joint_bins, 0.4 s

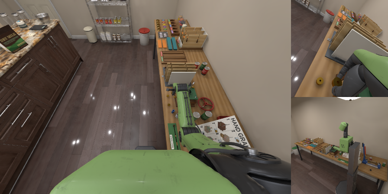R joints 19 8 80 -62 12, 596 -238 114, 0 -1 -100, 98 -22 0, 9, tips 16 30 124, 16 63 125, 7 45 63, -10 43 55. Torso joints 922. Base. Head 0 58. Camera 119 0 803, 53 0 -85, 0 -100 0

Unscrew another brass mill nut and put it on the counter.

121 122 99 164 119 0 128 128 128 128 128 128 128 128 128 128 128 128 128 128 128 128 128 128
